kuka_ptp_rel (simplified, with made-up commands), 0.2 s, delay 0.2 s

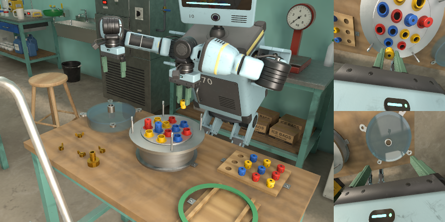R joints 132 63 -81 109 -75 109 -131, 444 -338 1095, 0 0 -100, 0 -100 0, 110. L joints 129 23 -83 100 -76 100 -101, 459 66 1068, -1 0 -100, 2 -100 0, 25. Torso joints 412. Base. Camera 1315 649 1522, -71 -55 -43, -62 79 1

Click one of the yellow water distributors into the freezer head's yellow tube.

R: PTP_REL {A1 0.05, A2 -0.03, A3 0.03, A4 0.00, A5 0.03, A6 0.04, A7 0.05}
L: PTP_REL {A1 -0.28, A2 -6.29, A3 -1.09, A4 -7.67, A5 -1.09, A6 -0.90, A7 -1.67}
L: GRIP(15.4)
